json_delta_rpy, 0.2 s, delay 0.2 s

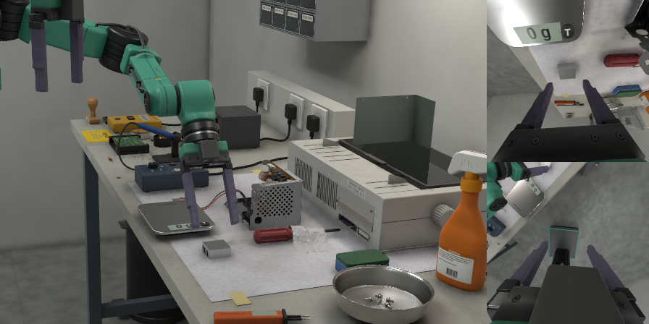R 390 -31 1104, 0 0 -100, 0 -100 0, 80. L 612 96 861, 40 -41 -82, 71 71 0, 60. Camera 1148 -1000 1327, -39 88 -28, 91 41 3

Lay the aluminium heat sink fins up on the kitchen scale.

{"left": {"position": {"x": 0.4, "y": -0.9, "z": -3.7}, "rotation": {"roll": 0.1, "pitch": -0.2, "yaw": 0.0}}}
